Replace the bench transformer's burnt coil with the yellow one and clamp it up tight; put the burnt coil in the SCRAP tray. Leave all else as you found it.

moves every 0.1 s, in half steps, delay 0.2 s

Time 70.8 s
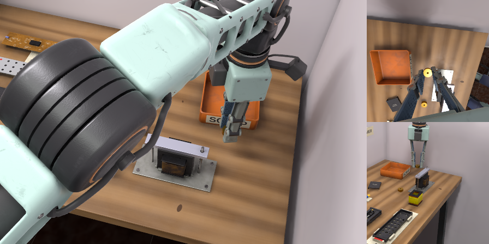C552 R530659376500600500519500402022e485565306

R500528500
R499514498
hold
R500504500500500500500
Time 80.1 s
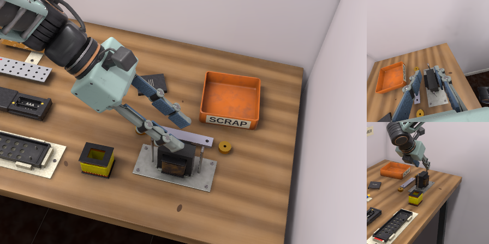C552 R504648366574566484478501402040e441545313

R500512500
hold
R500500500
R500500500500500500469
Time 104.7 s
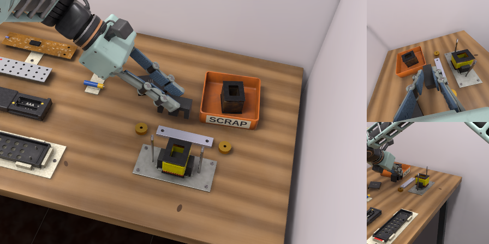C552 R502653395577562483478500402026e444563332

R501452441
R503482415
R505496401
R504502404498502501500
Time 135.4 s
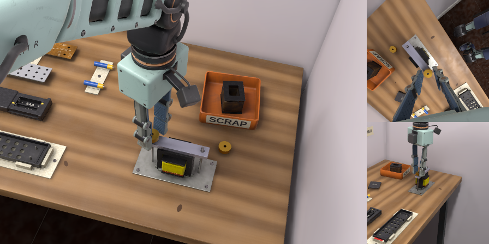C552 R495650368500600500453500412031e462542297

R500500500501390502488
R500500500503420501500
R500500500502462499500
hold
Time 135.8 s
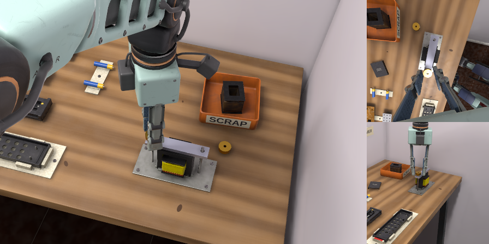C552 R495650367500600499534500406031e467543294

hold
R500500500498530501495
R500502500498576501500
R500502500500604500500
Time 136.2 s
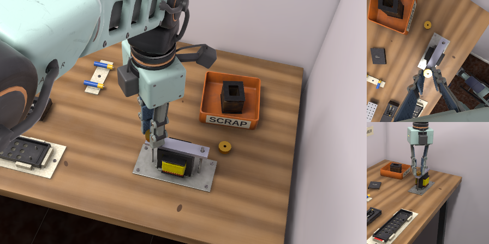C552 R495650368500600500549500413023e468543293

R500502500499610498500
R500502500497610499500
R500502500497612499500
R500502500497612499500
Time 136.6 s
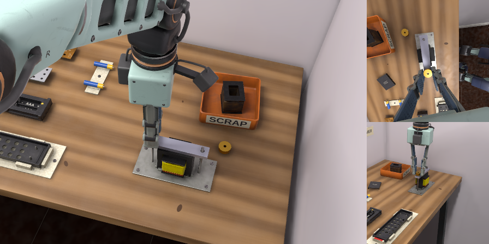C552 R495650368500600501483500402022e464542295

R500502500499610498500
R500502500500612500500
R502502499500610500500
R502502499499610498500
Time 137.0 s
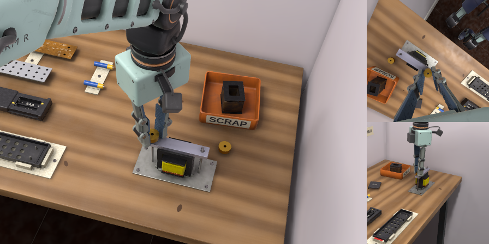C552 R495650367500600500409500458022e458541299

R502502499497610499500
R502502499497610499500
R502502499499610498500
R502502499499610498500
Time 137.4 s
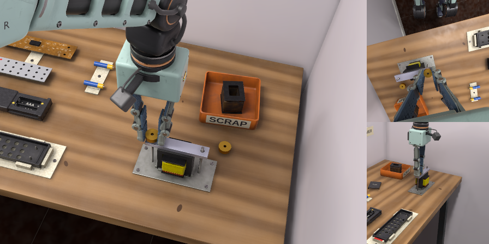C552 R495650368499600500408499539022e453541302

R504502499499610498500
R504502499497612499500
R504500499497612499500
R504500499497610497500
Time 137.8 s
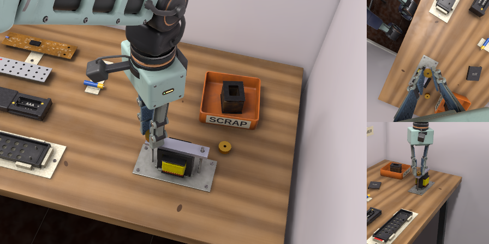C552 R495650368499600501458499591022e450541304

R504500499497612497500
R506500498499612496500e485502511
R505500496499612498500
R505500496499612498500
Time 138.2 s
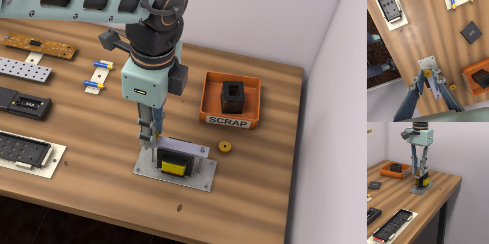C552 R495650368499600500540500592022e446542307

R505500496499610498500
R505500496497610497500
R505500496497612497500
R505500496499584498500
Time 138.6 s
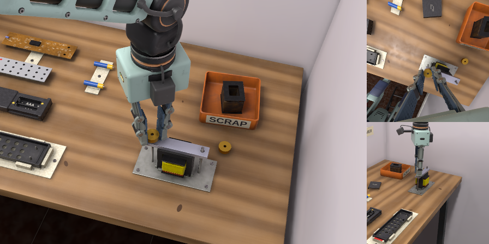C552 R495651368499600501595500531022e442542309

R505500496499536498500
hold
hold
R500500500500500500500
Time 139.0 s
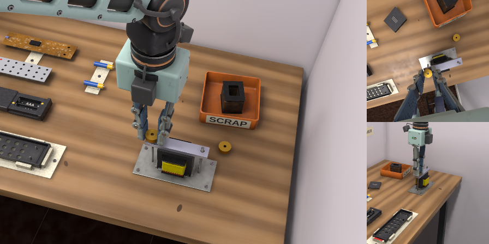C552 R495651368499600501596501473022e439543312

hold
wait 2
R500500500500498500510
R500500500500500500508
R500500500500500500500
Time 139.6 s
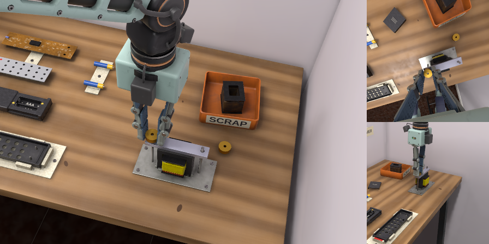C552 R495651368499600501596501472023e439543312

hold
R500500500500494500500
R501500497497456499500
R503500497497414499500
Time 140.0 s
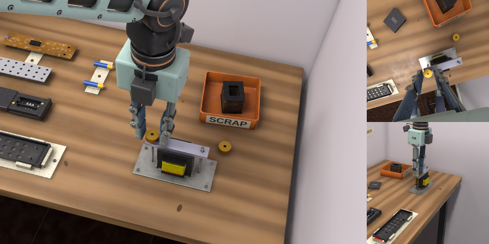C552 R495651368499600501596501473030e439543312

R502500499501394502500
R502500499501390502500
R500500500501390502500
R498500501501390502500
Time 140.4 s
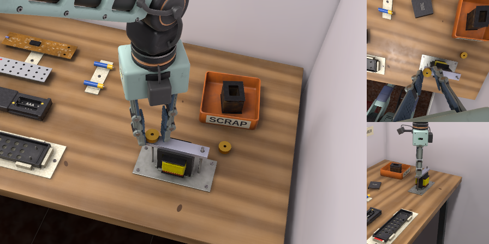C552 R495651368500600500593500536031e442543310

R500500500501388502500
R500500500500390500500
R500500500500388500500
R498500501501388502500
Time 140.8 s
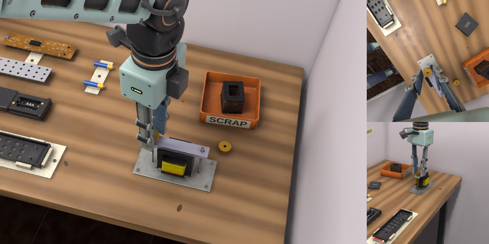C552 R495651368500600500535500594030e446541307

R498500501501388502500
R500500500501390502500
R500500500501390502500
R500500500500390500500
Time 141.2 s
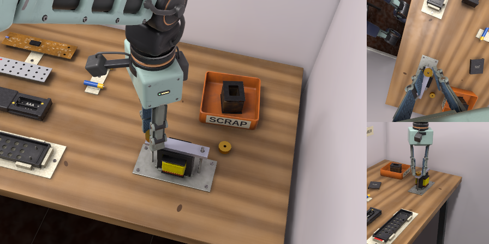C552 R495651368500600500444500583031e451541303

R500500500500388500500
R500500500501390502500
R500502500501390502500
R500500500500390500500
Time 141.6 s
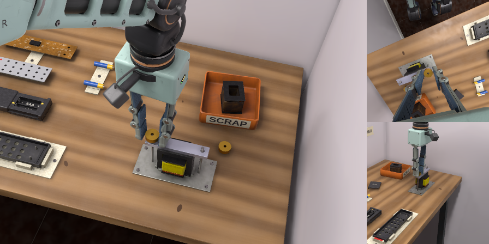C552 R495651368500600500401500512031e456541300

R500500500500390500500
R500500500501390502500
R500500500501390502500
R500500500500388500500
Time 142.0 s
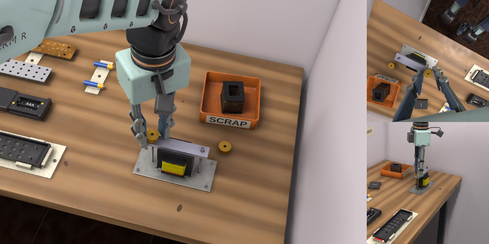C552 R495651368500600500424500435030e460541298

R498500501500390500500
R498500501501390502500
R500500500501390502500
R500500500502394499488
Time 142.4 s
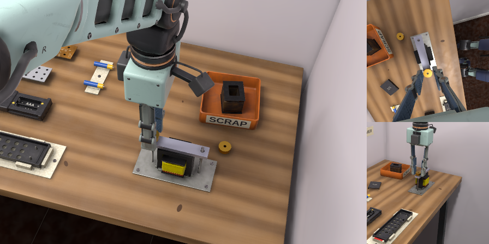C552 R495651368500600500489500401030e464542296

R500500500502432499500
R500500500500476500500
hold
R500500500500506500500
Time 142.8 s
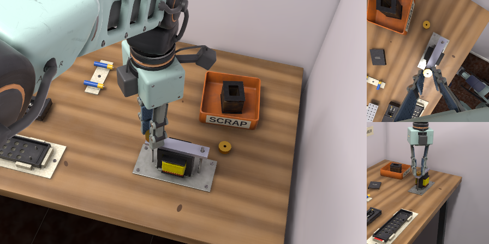C552 R495651368500600500549500413023e468543293

R500500500500544500500
R500500500500586500495
R502500499500606500500
R502500499498610501500
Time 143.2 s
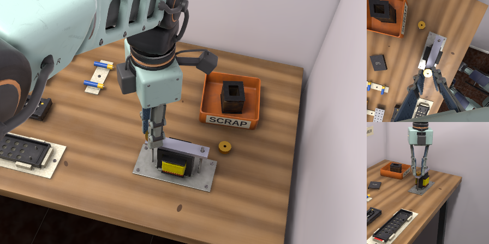C552 R495651368500600500517500402022e466543294

R502502499497612499500
R502502499497610499500
R502502499497610499500
R502502499497610499500
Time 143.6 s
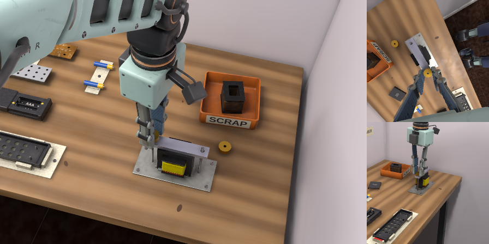C552 R495651368500600500447500415022e462542296

R502502499497612499500
R502502499499612498500
R502502499499612498500
R502502499499610498500
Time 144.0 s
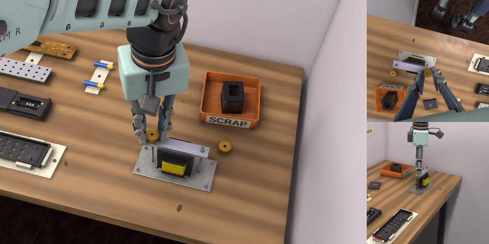C552 R495651368500600500401500484022e457541299

R502502499497610499500
R502502499497610499500
R502500499499612498500
R501500497499612498500
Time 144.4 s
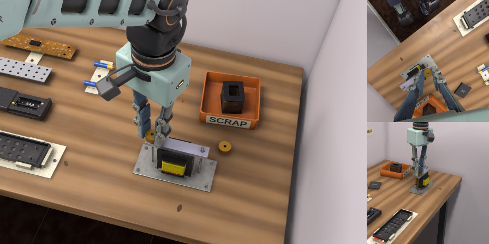C552 R495651368499600500429499570022e452541303

R501500497497612499500
R504500499497610499500
R504500499497612497500
R504500499497612497500
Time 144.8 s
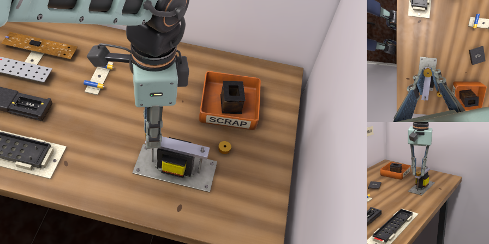C552 R495651368499600501495499600022e449541305

R503500497499612498500
R503500497499610498500e485502511
R504500499497610499500
R504500499497610499500
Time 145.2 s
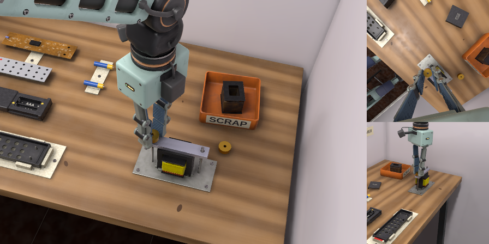C552 R495651368499600501579500562022e444542309

R504500499499610496500
R503500497499606496500
R504500499499568498500
R504500499499526498500
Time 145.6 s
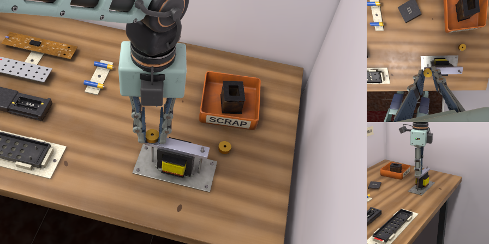C552 R495651368499600500599501484022e439543312

hold
hold
R500500500500500500500
hold
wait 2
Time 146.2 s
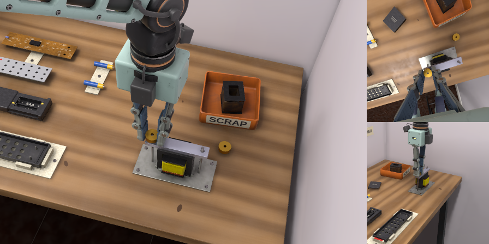C552 R495651368499600501596501472022e438543313

R500500500500498500510
R500500500500500500508
R500500500500500500500
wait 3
R500500500500498500500
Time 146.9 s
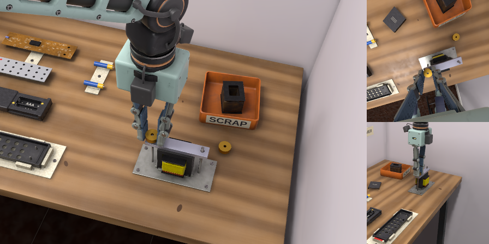C552 R495651368499600501596501472028e438543313

R502500499499468498500
R504500499498426501500
R503500497498404501500
R502500499500398500500
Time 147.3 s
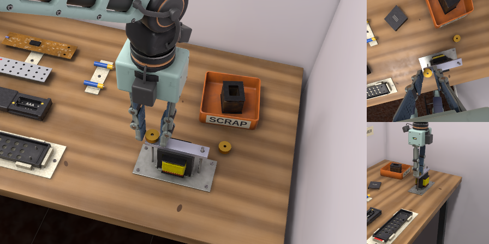C552 R495651368500600500600500490030e440543312

R498500501501398502500
R498500501501396502500
R500500500501396502500
R500500500501398502500
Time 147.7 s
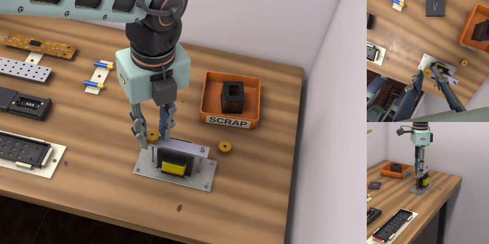C552 R495651368500600500584500555031e443542309

R500500500501398502500
R500500500500398500500
R500500500500398500500
R498500501501396502500
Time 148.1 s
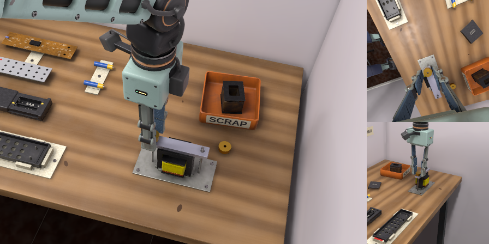C552 R495651368500600500520500598030e447541306

R500500500501396502500
R500500500501398502500
R500500500500398500500
R500500500500400500469
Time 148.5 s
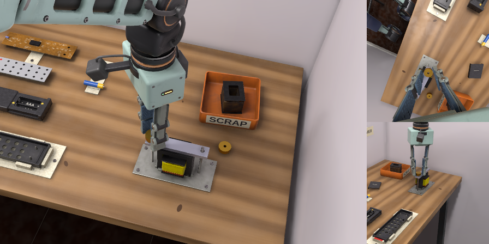C552 R495651367500600500437500578031e452541303

R498500501500430500500
R501500502500472500500
R502500499500494500500
hold
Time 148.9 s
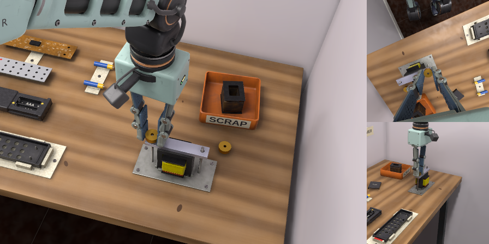C552 R495651368500600500404500528023e455541301

hold
R502500499500502500500
R502500499500534500500
R502500499500578500500
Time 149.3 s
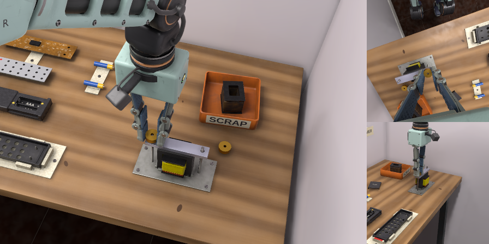C552 R495651368500600500404500527022e455541301

R502500499500602500500
R504500499499610498500
R504500499499610498500
R504500499499610498500
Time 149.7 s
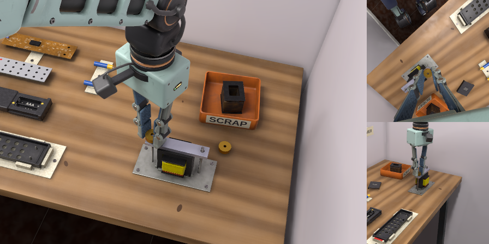C552 R495651368500600500427500568022e452541303

R504500499497610499500
R504500499497610499500
R504500499497608499500
R504500499497608497500
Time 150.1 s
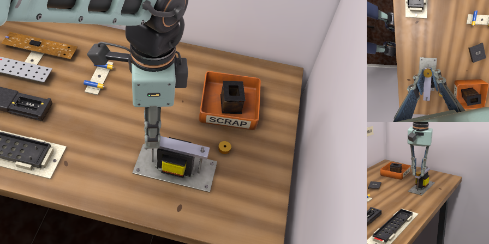C552 R495651368499600501501499600022e448541305

R503500497497610497500
R505500496497610499500
R505500496499610498500
R505500496499610498500
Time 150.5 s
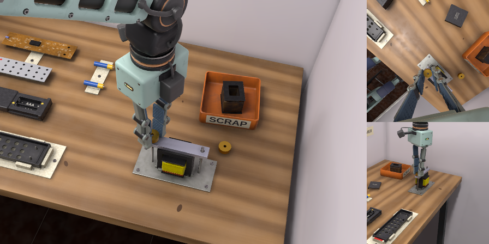C552 R495651368500600500580500560022e443542310

R505498496497578499500
R503498497497534499500
hold
hold
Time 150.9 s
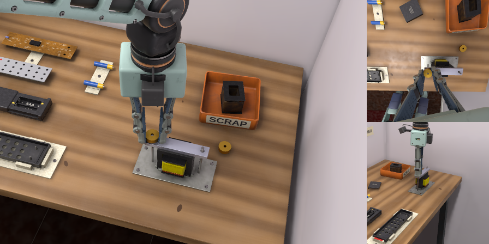C552 R495651368499600500600501500022e440543312

R500500500500500500500
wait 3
R500500500500500500514
hold
hold
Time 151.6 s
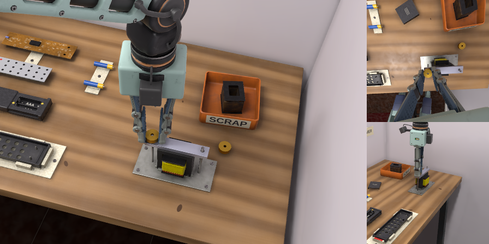C552 R495651368499600500600501499022e440543312

hold
R500496500
R504474499499498498500
R510454499499488498500
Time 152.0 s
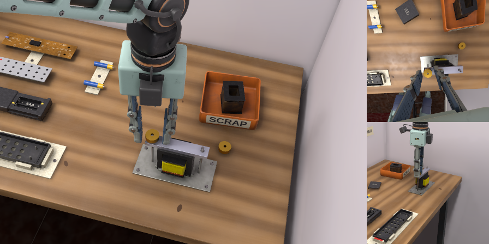C552 R495651368499600500600501499036e439543312

R532462506500450500500
R555486513498412501508
R567500518499396503500
R565502518501392502500
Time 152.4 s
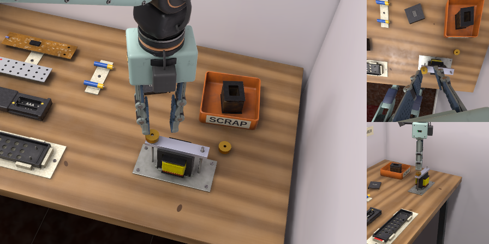C552 R500644369500600500597500525036e441542310

R566504516501390502500
R565504516501390502500
R565504516503390501500
R563508517503390501500
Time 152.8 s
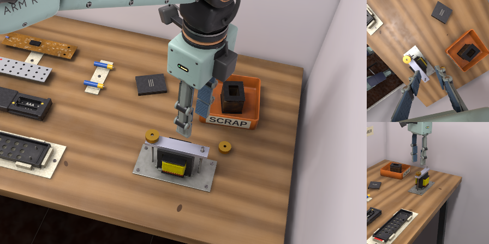C552 R514644372500600499548501588044e454548313

R553518514502394499500
R544530513502394499500
R530550507502392499500
R516566503502398499500
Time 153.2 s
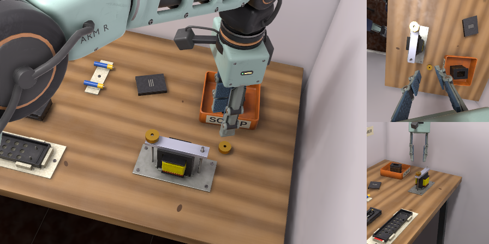C552 R527647376500600500467500595044e467556315

R505560503500418500500
R501544502500444500500
R498522501502470499500
hold
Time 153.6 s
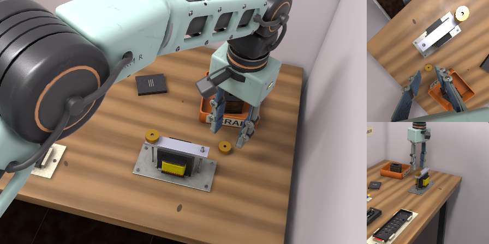C552 R531659377500600500415500553044e474562315

R500500500500500500500
hold
R500500500
hold
